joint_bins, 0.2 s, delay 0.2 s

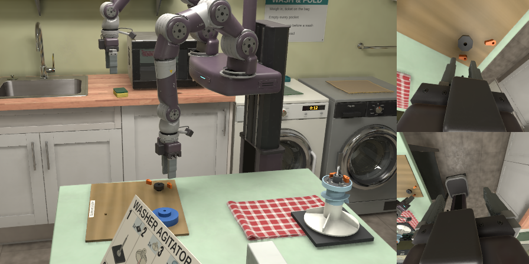R joints -3 21 17 97 0 44 4, 459 -167 356, 0 0 -100, 0 -100 0, 94. L joints 14 46 48 90 3 -4 -6, 335 258 67, 0 0 -100, 18 -98 0, 33. Torso joints 936. Base. Camera 734 1714 761, -31 -89 -34, -95 32 2

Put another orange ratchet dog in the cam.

128 128 128 128 128 128 128 255 128 128 128 128 127 128 129 90 128 128 128 128
